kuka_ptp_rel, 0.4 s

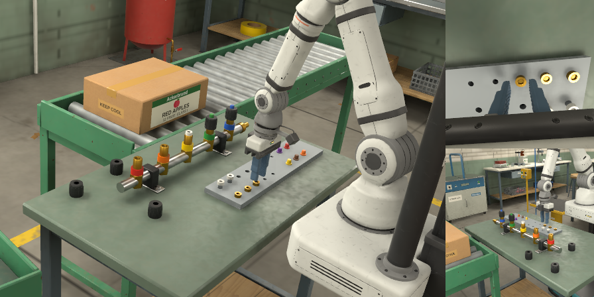R joints 6 25 137 1 17 -10, 410 -34 50, 0 1 -100, -6 100 1, 29. Torso joints 520. Base. Camera -378 1245 866, 52 -73 -45, -77 -63 12

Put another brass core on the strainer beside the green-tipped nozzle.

PTP_REL {A1 -0.18, A2 1.38, A3 -0.07, A4 0.05, A5 -1.28, A6 0.13}
